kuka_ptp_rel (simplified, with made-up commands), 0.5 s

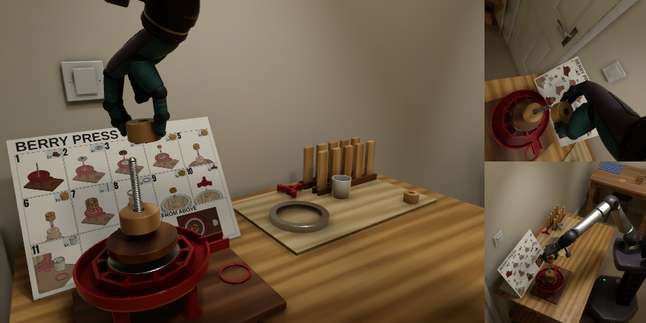R joints 2 37 47 80 -58 48 43, 620 258 313, 4 -12 -99, 96 28 0, 41, tips 15 17 124, 24 73 125, 6 73 125, -10 42 56, -22 42 51. Torso joints 695. Base. Camera 187 526 402, 64 -71 -29, -75 -66 -3

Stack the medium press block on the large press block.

PTP_REL {A1 -2.62, A2 1.35, A3 -1.38, A4 -1.04, A5 -1.10, A6 0.28, A7 1.93}
GRIP(26.4)
SET_thumb({thumb_x 1.0, thumb_y 0.2, thumb_z -0.4})
